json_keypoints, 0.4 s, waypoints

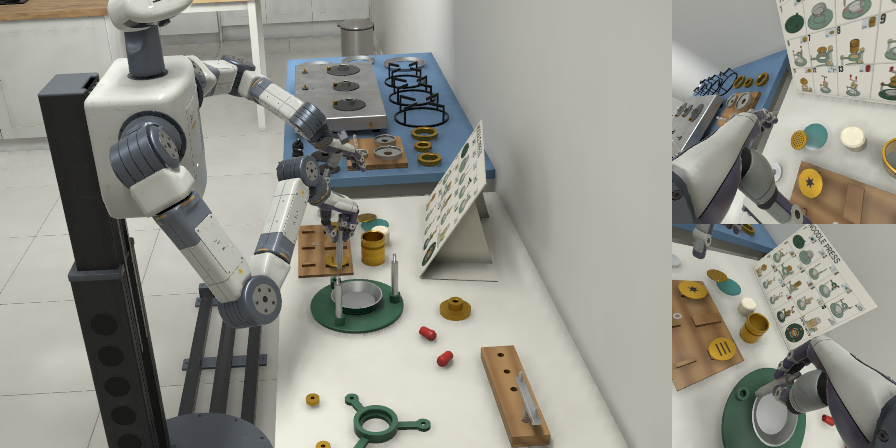R 418 71 159, 0 0 -100, 85 52 0, 7, tips 15 37 124, 23 58 125, 5 59 125, -10 43 56, -22 41 51. L 442 356 171, 0 0 -100, -70 -71 0, 96, tips 15 28 114, 21 -122 114, 4 -123 115, -12 -122 112, -29 -119 91. Base. Camera 390 -1558 1047, 1 89 -47, 100 -4 -4
{"right": {"points": [418.4, 71.2, 278.9, 406.7, 63.9, 158.9, 429.5, 77.8, 158.8], "thumb": [15.0, 36.8, 123.9], "index": [23.2, 58.3, 125.2], "middle": [5.5, 58.7, 125.2], "ring": [-9.8, 43.0, 55.7], "little": [-21.6, 41.4, 51.3]}, "left": {"points": [442.6, 355.4, 291.1, 401.6, 314.2, 171.1, 482.8, 397.0, 171.0], "thumb": [15.3, 28.4, 113.6], "index": [20.8, -121.7, 113.9], "middle": [3.5, -122.9, 114.7], "ring": [-12.3, -122.4, 111.5], "little": [-28.6, -118.6, 90.8]}, "base": [0.0, 0.0, 0.000]}

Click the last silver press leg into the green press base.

{"right": {"points": [407.6, 83.0, 250.1, 398.4, 77.6, 130.2, 415.4, 88.0, 130.1], "thumb": [16.0, 55.0, 116.8], "index": [21.7, 48.8, 121.4], "middle": [5.3, 49.5, 121.1], "ring": [-9.9, 42.8, 55.7], "little": [-20.9, 40.6, 52.0]}, "left": {"points": [442.4, 355.3, 291.3, 401.4, 314.0, 171.4, 482.7, 396.8, 171.2], "thumb": [15.4, 28.5, 113.5], "index": [20.9, -121.3, 113.9], "middle": [3.6, -122.9, 113.8], "ring": [-12.3, -122.6, 111.5], "little": [-28.3, -119.4, 89.9]}, "base": [0.0, 0.1, 0.000]}
